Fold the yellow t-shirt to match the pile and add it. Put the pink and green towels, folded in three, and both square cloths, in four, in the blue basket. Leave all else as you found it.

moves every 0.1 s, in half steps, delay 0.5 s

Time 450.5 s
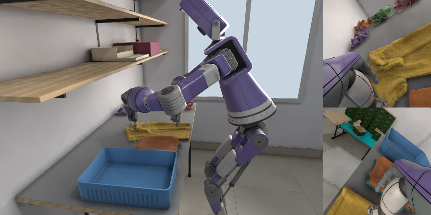C518 R521613533499600500480500402020t515522624i515571626m506544574r490540566e545570628 L458611525500600500514500401021t515479624i515428626m507457574r490460566e508552447

R451500525501504498500
R432500535501506498500
R421500542500506500500
R414502546500506500500
R409500546500506500500i499501500
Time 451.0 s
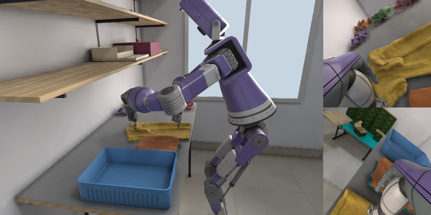C518 R519613534499600500479500402020t515522624i515571626m506544574r490540566e545569628 L458611525500600500514500401021t515479624i515428626m507457574r490460566e508552447

R409500546500506500500
R409500546500506500500i500501500
R412502543500506500500
R418500539499506502500t500499500e475484487
R429500532500506500500
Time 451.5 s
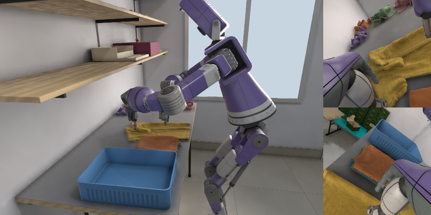C518 R498613544501600500474500403020t515522624i515571626m506544574r490540566e541564630 L458611526500600500514500401021t515479624i515428626m507457574r490460566e508552447

R436502526500506500500
R446520515
R450538510
R460556505
R472560501
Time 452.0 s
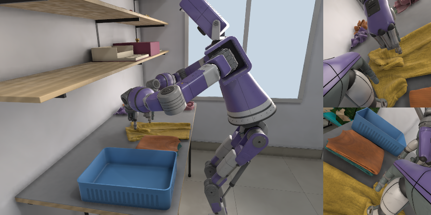C518 R476613555501600500469500405021t515522624i515572626m506544574r490540566e535560627 L458611526500600500514500401021t515479624i515428626m507457574r490460566e508552447

R485552499
R496538501
R500526500
R500522500
hold
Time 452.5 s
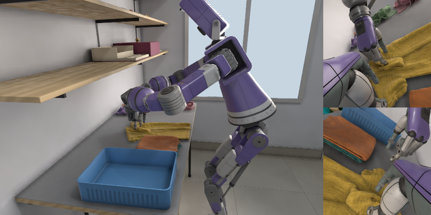C518 R464624557501600499468500405021t515521624i515572626m506544574r490540566e530563618 L458611526500600500514500401021t515479624i515428626m507457574r490460566e508552447

hold
R500500500
Rt500503500i499498500
Rt500507499i500494499m500500499
Rt501513497i501487497m500500497r500500497
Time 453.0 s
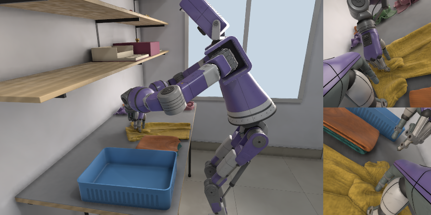C518 R463631557501600499467500405021t515521624i515572626m506544574r490540566e531566615 L458611526500600500514500401021t515479624i515428626m507457574r490460566e508552447

Rt501516496i502483496m500500497
Rm500500497r500500497
Rt501509498i501491498m500500497r500500497
Rt501506499m500500497
Rt501506499i501495499m500500497r500500497
Rt500507498i501494498m500500497r500501497
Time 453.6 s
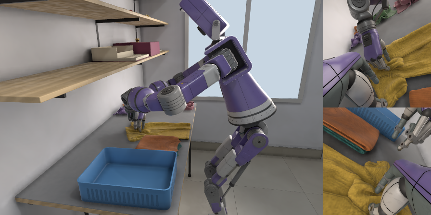C518 R463631557501600500467500405004t516533622i516560623m506544572r490540564e531566615 L458611525500600500514500401021t515479624i515428626m507457574r490460566e508552447

Rt500508498i501493498m500500497
Ri501492498m500500497r500501497
Ri501491497m500500497r500501498
R500502500t501510497i502490496m500501498
Rm500501498r500501499
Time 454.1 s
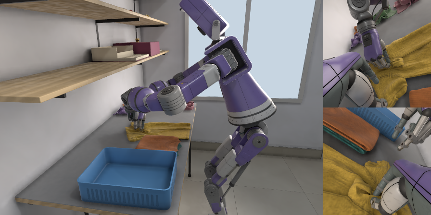C518 R463631557501600500467500405000t516539621i517554623m507544567r490541559e531566615 L458611526500600500514500401021t515479624i515428626m507457574r490460566e508552447

Rr500501499
hold
Ri501489496
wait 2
R500498500t501511496
R499486502
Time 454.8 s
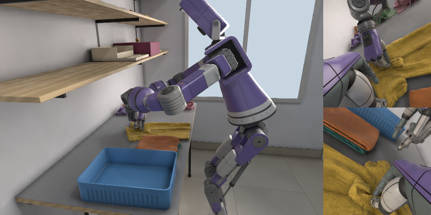C518 R463631557501600500467500405000t516540622i517554624m507545562r490543556e531566615 L458611526500600500514500401021t515479624i515428626m507457574r490460566e508552447

R501472504
R502462507
R504460512e501478526
R506456519500502500500
R505454527
R508454537
R509456546
R513460558500502500500
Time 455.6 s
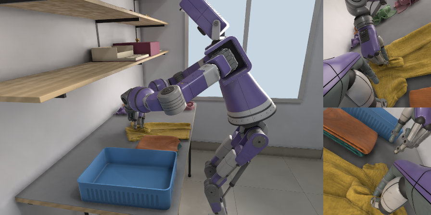C518 R463625558501600500467500405000t516540622i517554624m507545562r490543556e531563619 L458611526500600500514500401021t515479624i515428626m507457574r490460566e508552447

R515466559
R510478538
hold
R500502500
hold
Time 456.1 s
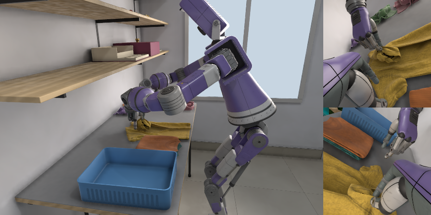C518 R465613568500600500466500406000t516540622i517554624m507545562r490543556e535557629 L458611526500600500514500401021t515479624i515428626m507457574r490460566e508552447

hold
R500500500
hold
R504502518
R510504544500498500500
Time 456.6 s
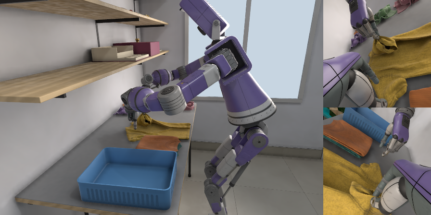C518 R467610575500600500466500406000t516540622i517554624m507545562r490543556e537556632 L458611525500600500514500401021t515479624i515428626m507457574r490460566e508552447

R514506567
R517506578500498500500e531488532
R518508581
R519508579
R519516573500498500500 L500502500
R515522565
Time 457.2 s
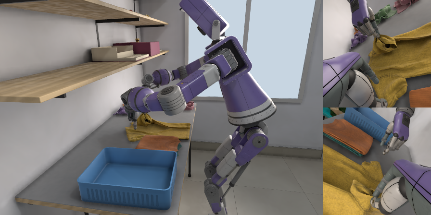C518 R468610581500600500467500406000t516540622i517554624m507545562r490543556e541556636 L458611525500600500514500401021t515479624i515428626m507457574r490460566e508552447

R513530560
R512536555
R512534549503500499500
R511530540
R503510514
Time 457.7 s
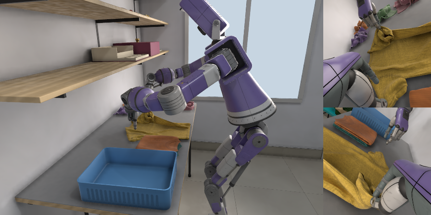C518 R473613601500600500468500405000t516540622i517554624m507545562r490543556e549555642 L458611526500600500514500401021t515479624i515428626m507457574r490460566e508552447

R495490483
R488474462e489488500
R485468454
R482470449
R485478448
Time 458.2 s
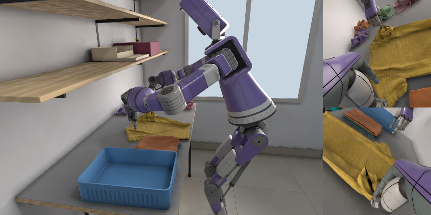C518 R476621614501600500468501405000t516540622i517554624m507545562r490543556e551556643 L458611526500600500514500401021t515479624i515428626m507457574r490460566e508552447

R484490443
R482500443
R481510440
R480516438
R482518443499500502500
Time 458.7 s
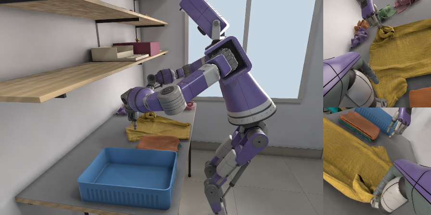C518 R473615603501600501468501405000t516540622i517554624m507545562r490543556e547555641 L458611526500600500514500401021t515479624i515428626m507457574r490460566e508552447

R485520452e479508476
R489522466
R494522476
R497524484
R497524490
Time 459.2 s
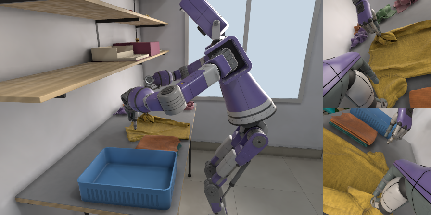C518 R468616587501600501468501405000t516540622i517554624m507545562r490543556e540558634 L458611526500600500514500401021t515479624i515428626m507457574r490460566e508552447

R498522495
R501522498
R501522503
R501522504
R501518504
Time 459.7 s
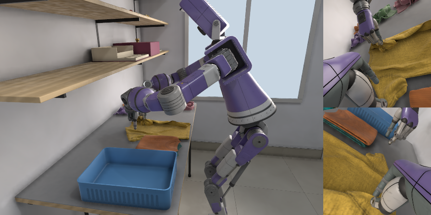C518 R466622580500600500468500405000t516540622i517554624m507545562r490543556e537560629 L458611526500600500514500401021t515479624i515428626m507457574r490460566e508552447

R501514503
R502510501
hold
hold
hold
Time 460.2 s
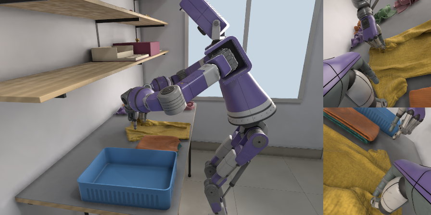C518 R466628580500600500468500405000t516540622i517554624m507545562r490543556e537563627 L458611526500600500514500401021t515479624i515428626m507457574r490460566e508552447

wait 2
R498498499
R497494497
R494492492
R492490487
R491492484498502499500
R491498484
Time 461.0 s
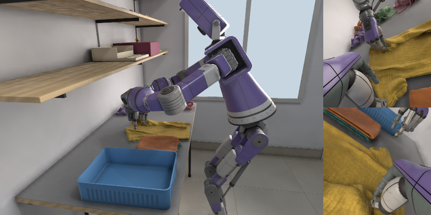C518 R466630580500600500468500405000t516540622i517554624m507545562r490543556e538563627 L458611526500600500514500401021t515479624i515428626m507457574r490460566e508552447

R492504482500500500500
R493506483
R494508487
R497506490
R498502495
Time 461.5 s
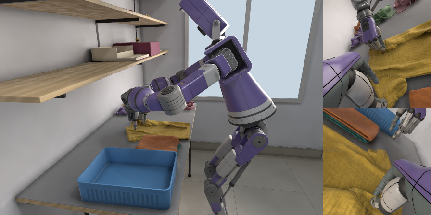C518 R464628577500600500467500406000t516540622i517554624m507545562r490543556e536563625 L458611525500600500514500401021t515479624i515428626m507457574r490460566e508552447

R499500497t500507498i501493498m500500502r500499502
Rt500499500i500502500m500499507r500499505
Rt499493502i499507502m500500507r500498509
Rt499492502i499508502m499499509r500498508
Rr500499505
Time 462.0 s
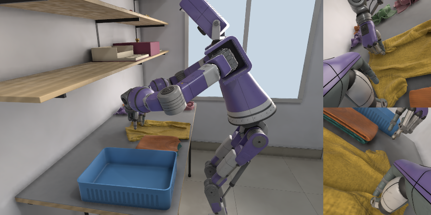C518 R463629574500600500467500405000t516540622i517554624m507545562r490543556e534564622 L458611526500600500514500401021t515479624i515428626m507457574r490460566e508552447

Rt500496500i499503500m500499504
Rt500496500i499504500r500500501
R499500497m500500501
Ri500503500
hold
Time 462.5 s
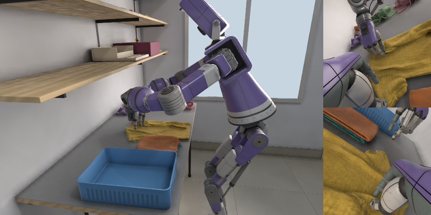C518 R463629573500600500467500405004t515533624i516561626m506544572r490540565e534564622 L458611526500600500514500401021t515479624i515428626m507457574r490460566e508552447

hold
Rt501498500i500502500
Rt501496500i500504500
Rt500496500
R501500498
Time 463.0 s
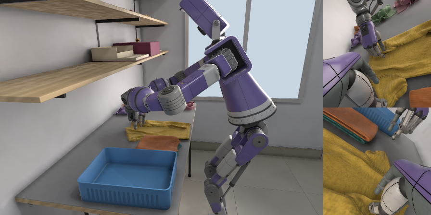C518 R462629573500600500467500405010t515529624i515565626m506543575r490540566e534564622 L458611526500600500514500401021t515479624i515428626m507457574r490460566e508552447

hold
hold
R500498500t500499500i500501500
R500486500
R502472501t500499500
R504462501t500499500i499501500
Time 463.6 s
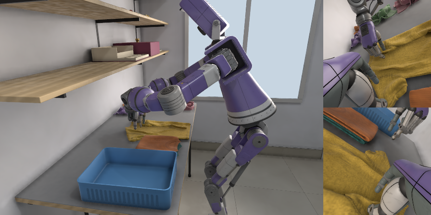C518 R462629573500600500467500405016t515525624i515569626m506543575r490540566e534564622 L458611526500600500514500401021t515479624i515428626m507457574r490460566e508552447

R506458500t500498500i499502500e501478522
R506458500
R509460499t500499500i500501500
R522468491
R536472483500498500500
R559474472
